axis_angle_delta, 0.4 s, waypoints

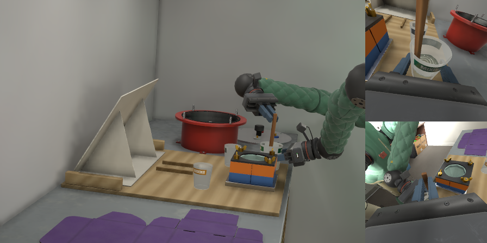R 609 -435 189, -18 91 -37, 98 20 0, 11. L 601 -449 51, 82 -47 -32, -50 -87 0, 68. Base. Camera 1300 1447 576, -20 -96 -21, -98 19 7

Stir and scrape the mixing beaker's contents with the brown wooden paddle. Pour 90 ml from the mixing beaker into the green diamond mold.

right position: -0.1 -6.5 0.3; rotation: 0.23 -0.52 -0.82 0.4; gripper: 0.0
left position: -0.1 -0.1 0.0; rotation: -0.05 -0.96 -0.27 0.2; gripper: 6.4
